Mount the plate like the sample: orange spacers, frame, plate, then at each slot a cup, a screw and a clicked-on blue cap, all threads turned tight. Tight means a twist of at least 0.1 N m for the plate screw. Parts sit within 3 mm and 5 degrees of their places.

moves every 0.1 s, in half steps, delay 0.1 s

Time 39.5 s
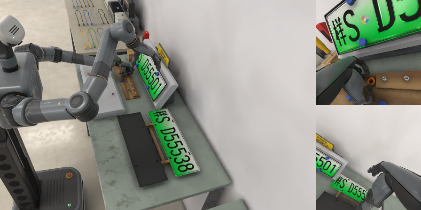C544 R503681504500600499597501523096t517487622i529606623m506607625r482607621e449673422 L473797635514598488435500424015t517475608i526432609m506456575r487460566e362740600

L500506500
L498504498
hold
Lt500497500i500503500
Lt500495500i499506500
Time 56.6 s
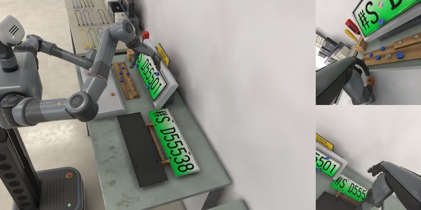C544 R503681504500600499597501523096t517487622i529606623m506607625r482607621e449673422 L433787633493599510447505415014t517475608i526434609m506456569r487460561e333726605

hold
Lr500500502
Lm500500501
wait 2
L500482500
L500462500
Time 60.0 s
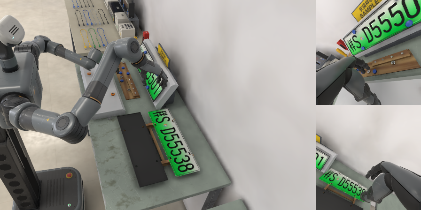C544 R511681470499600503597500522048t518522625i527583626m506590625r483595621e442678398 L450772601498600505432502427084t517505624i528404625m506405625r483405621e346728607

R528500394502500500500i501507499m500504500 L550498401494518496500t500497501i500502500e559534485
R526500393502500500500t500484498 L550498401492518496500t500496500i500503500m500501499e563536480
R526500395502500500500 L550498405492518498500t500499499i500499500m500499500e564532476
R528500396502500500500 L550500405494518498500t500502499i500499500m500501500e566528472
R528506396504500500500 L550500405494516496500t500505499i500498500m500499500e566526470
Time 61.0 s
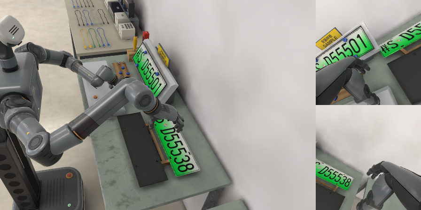C544 R525689415499600508598499522080t517498623i528594625m506595625r483595621e426681378 L477773548503600494412500453075t517498624i528407625m506406625r483405621e380743592

R503606488 L511560477498504498500m500498500e501520482
R500606498 L502546492
R498606502 L500524500
R500608500 L500510502
R500610500
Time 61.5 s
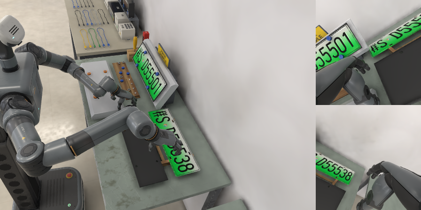C544 R526714411499600508598500522080t517498623i528595625m506595625r483595621e419686372 L480785541504600493410500456079t517501624i528406625m506405625r483405621e383747587

R500608500502500500500
R500608500
R500608502e502524498
R500608502e504526500
R500606500e508532502
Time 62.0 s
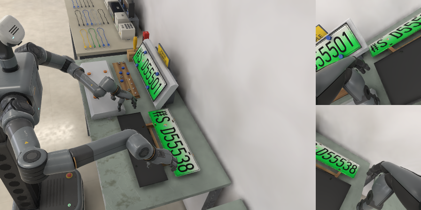C544 R526747411498600509598500522080t517498623i528595625m506595625r483595621e418693371 L480786541504600493410500456079t517501623i528406625m506405625r483405621e382747587

R500610500
R502606500
R500602500
R500588500
R500570500
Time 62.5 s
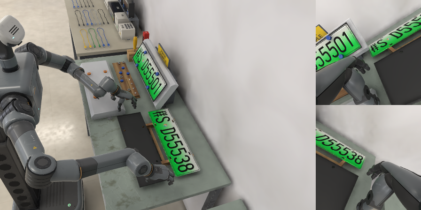C544 R526776411498600509598500522080t517498623i528595625m506595625r483595621e421704372 L480786541504600493410500456079t517501623i528406625m506405625r483405621e382747587

R500546500
R498524500
hold
hold
hold
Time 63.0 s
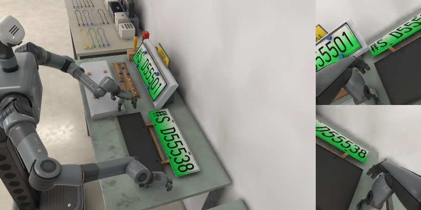C544 R526787411499600509598500522080t517498623i528595625m506595625r483595621e422710374 L480786541504600493410500456079t517501623i528406625m506405625r483405621e382747587

hold
hold
R498514502 L502514496
R496528504 L505528490
R494532506500502500500 L507532488498498500500
R496524506 L509528488
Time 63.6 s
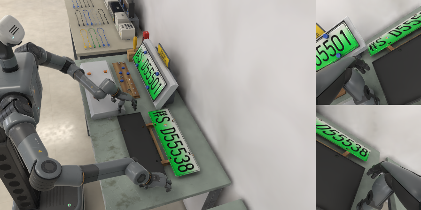C544 R525791411499600509598500522080t517498623i528595625m506595625r483595621e422711374 L481790540504600493410500456079t517501623i528406625m506405625r483405621e383748586

R493516512 L507518486
R493506514 L505506486
R495498516 L505498484
R495498514 L505498486
hold
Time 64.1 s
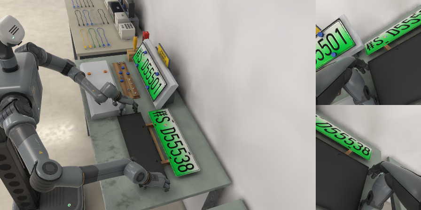C544 R524793414499600508598500521080t515499623i528595625m506595625r483595621e422713374 L483793537504600492411500455079t515501623i528406625m506405625r483405621e384750583

hold
R499498512t503500501 Lt503501500i500500499
Rt504500501 Lt504501500
hold
Rt505500500i500500499 Lt505501501i500499500
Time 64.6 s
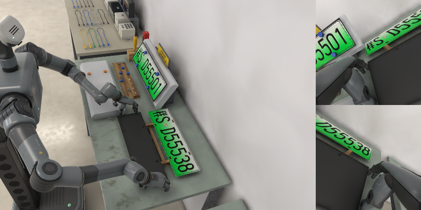C544 R524793414499600508598500520080t514499624i528595625m506595625r483595621e422714374 L483793537504600493411500454079t514501623i528406624m506405625r483405621e385750582

Rt503505501i500497500m500498500
Rt503516501i499491501m500495500 Lt506500501
R497498512t503520501i499489501m500494500 L503496488
R497494512t503512500i500493501m500497500 L503492488500500498500
R497490514502498500500t502500500i500498500m500501500 L503488488t507501500
R495486514t501493500i500501500m500503500 L503484488
R495484514t501491500i500502500 L503480490
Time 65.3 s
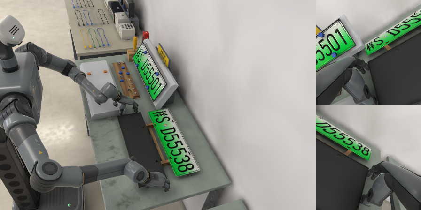C544 R524793414499600508598500520058t516515625i527589625m506590625r483595621e422713374 L483793537504600493411500454079t514501624i528405624m506405625r483405621e385750582

R495482514t501491500m500502500 L501476490t508500500
R497480514i500502500e500486498 L501476490t509500500
R497482514t502494500i500502500m500501500e500484498 L503480490
R497486514t502494499m500501500 L503484490
Ri500502499 Lt509501500
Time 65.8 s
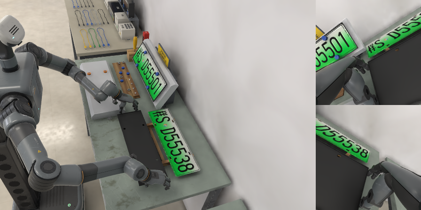C544 R524788414499600508598500519070t515506625i528592625m506593625r483595621e422710373 L483788537504600493411501455079t515501623i528406625m506405625r483405621e385750583

L503492490498498500500
Rm500501500 Lt510500500i500498500
Lt510500500
Rt503496500
L501496490
Lt510501501i500499501
Lt511501501
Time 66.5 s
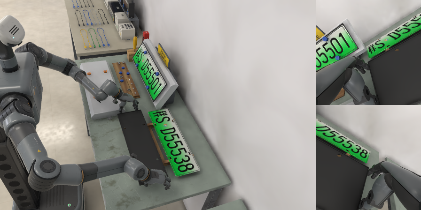C544 R524788414498600508598500519073t514504624i528593625m506594625r483595621e422710373 L483787537504600493411500454079t516501623i528405625m506405625r483405621e386749583

L503498490
R497506516502498500500 L503506490i500500499e504496498
R497516518502500500500i500501500 L502512492498500500500t504500500e504498498
R497520518 L504514492t502497500i500498499m500501500
R497516514 L503514490t501493501i500500501m500502500
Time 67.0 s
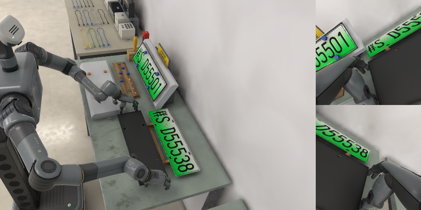C544 R524789414498600508598500519074t514504624i528593625m506594625r483595621e422711374 L483789537504600494411500455080t516502624i528406625m506405625r483405621e386749583

R497512512 L501510488t502493501i500501501
R497512514 L501508490t503497500m500501500
R497510514 L501506490t503498500
R497508512 L501504490
R497504512 L501502490t504499501i500503500
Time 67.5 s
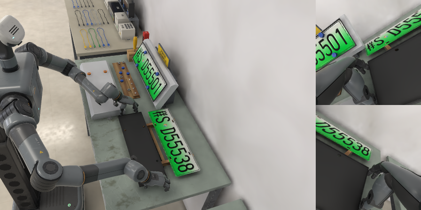C544 R524793414498600508598500519074t514503624i528593625m506594625r483595621e423713375 L483793537504600493411500454075t513497624i528403625m506407625r483405621e385750582

Lt504500501i500502500m500499500
Lt504501500
Lt504501500i500501500
R497502510t503497500 Lt504500500
R500502504 L500500496
R502502496t503496500i500502500 L496500504t504502500m500499500
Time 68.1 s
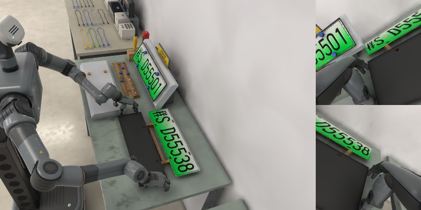C544 R524793414498600508598500519075t514502624i528593625m506594625r483595621e423713375 L483793537504600493411500454077t513499624i528404625m506406625r483405621e385750582

R505500490m500501500 L495500512t503503500
R505498486t502497500i500502500 L495496516t502503500i500501500
R505484486 L495484514
R503472490 L496472508
R500468496 L498470504
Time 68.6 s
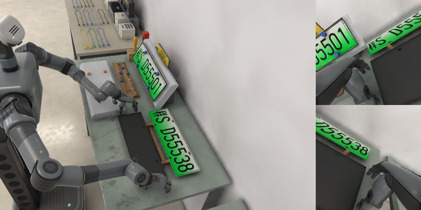C544 R525791411498600509598500519080t517498624i528595625m506595625r483595621e423712375 L482791540504600493411500454080t516502624i528405625m506405625r483405621e383750584

R500474500 L500474502
R502484500 L500486502
hold
hold
hold
hold
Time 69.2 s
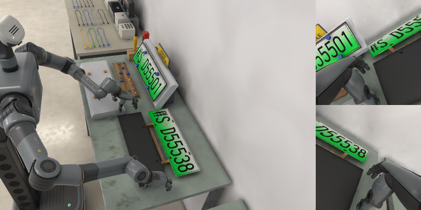C544 R525787411498600509598500519080t517498624i528595625m506595625r483595621e422710374 L482787540504600493411500454080t516502624i528405625m506405625r483405621e384748585

R496514500 L502514498
R496528502500498500500 L504526496500502500500
R496532504 L504530494
R496524506 L504524494500502500500e502500498
R493516512 L505514490
